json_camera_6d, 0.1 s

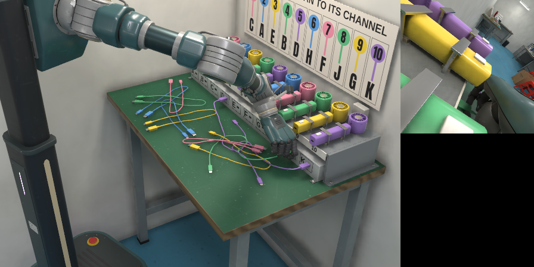R 253 72 1465, 8 86 51, 50 41 -77, 3, tips 18 34 106, 19 59 107, 7 45 63, -10 43 56, -22 42 51. Base. Camera 892, 0 -83 -55
{"arm": {"position": [0.253, 0.072, 1.465], "rotation": [0.863, -0.312, 0.397, 0.498, 0.405, -0.766], "gripper": 0.003, "thumb": [0.018, 0.034, 0.106], "index": [0.019, 0.059, 0.107], "middle": [0.007, 0.045, 0.063], "ring": [-0.010, 0.043, 0.056], "little": [-0.022, 0.042, 0.051]}, "base": [0.000, 0.000, 0.000]}

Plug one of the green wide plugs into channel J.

{"arm": {"position": [0.255, 0.071, 1.466], "rotation": [0.863, -0.328, 0.385, 0.497, 0.408, -0.766], "gripper": 0.000, "thumb": [0.021, 0.052, 0.096], "index": [0.022, 0.041, 0.094], "middle": [0.007, 0.045, 0.063], "ring": [-0.010, 0.043, 0.056], "little": [-0.021, 0.041, 0.051]}, "base": [0.000, 0.000, 0.000]}
